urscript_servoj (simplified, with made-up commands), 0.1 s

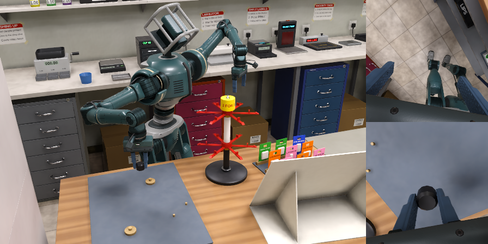R joints 115 106 -102 101 -95 103 -129, 276 -580 172, -1 0 -100, -84 -54 1, 33. L joints -20 126 31 129 -59 74 -129, 328 257 244, 0 0 -100, 0 -100 0, 110. Torso joints 488. Base. Camera 1074 -1483 907, -49 76 -42, 85 53 -3
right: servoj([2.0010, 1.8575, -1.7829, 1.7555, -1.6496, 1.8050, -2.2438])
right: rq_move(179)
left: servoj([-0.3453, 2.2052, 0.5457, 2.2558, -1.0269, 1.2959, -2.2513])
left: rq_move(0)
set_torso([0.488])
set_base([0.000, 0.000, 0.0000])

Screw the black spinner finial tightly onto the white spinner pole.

right: servoj([2.0027, 1.7331, -1.7433, 1.7441, -1.5912, 1.8461, -2.1854])
right: rq_move(255)
left: servoj([-0.3443, 2.2052, 0.5466, 2.2543, -1.0254, 1.2971, -2.2526])
set_base([0.000, 0.000, -0.0002])
